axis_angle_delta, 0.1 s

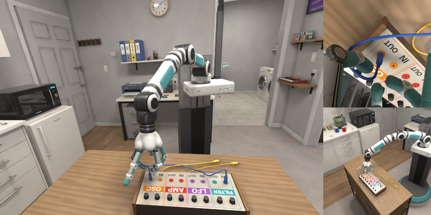R 702 -421 101, 21 -5 -98, 38 92 4, 27, tips 0 -23 133, 111 -36 131, 12 17 132, -12 16 132, -110 -36 132. Base. Camera 1172 -397 505, -94 7 -33, 10 99 -7

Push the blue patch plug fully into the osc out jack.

position: -0.5 2.5 3.1; rotation: 0.29 0.14 -0.95 4.2; gripper: 2.6; thumb: 0.0 0.2 0.0; index: 0.3 -0.1 -0.3; middle: 0.0 0.1 0.0; ring: 0.0 0.0 0.0; little: -0.4 -0.1 -0.4
base: 0.0 0.0 0.0
